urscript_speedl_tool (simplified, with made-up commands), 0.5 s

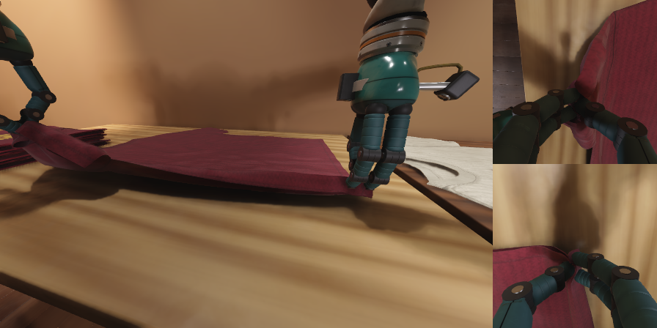R 161 103 208, -4 99 -14, -26 -14 -95, 0, tips 0 -8 145, 12 4 147, -12 6 147. L -344 36 253, -1 100 -3, 26 3 97, 0, tips 0 8 145, 12 -2 146, -12 -5 146. Base. Head 15 22. Camera 152, 0 37 93, 100 0 0

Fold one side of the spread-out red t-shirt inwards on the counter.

right: speedl(in_tool([0.001, -0.026, -0.030, -0.10, -0.01, -0.01]), a=5)
right: rq_move(254)
right: set_thumb([0.000, 0.000, 0.000])
right: set_index([0.000, 0.000, 0.000])
right: set_middle([0.000, 0.000, 0.000])
left: speedl(in_tool([-0.001, 0.090, -0.079, 0.00, 0.00, 0.00]), a=5)
left: rq_move(255)
left: set_thumb([0.000, 0.000, 0.000])
left: set_index([0.000, 0.000, 0.000])
left: set_middle([0.000, 0.000, 0.000])
set_base([0.000, 0.000, 0.000])
set_head([0.00, 0.00])
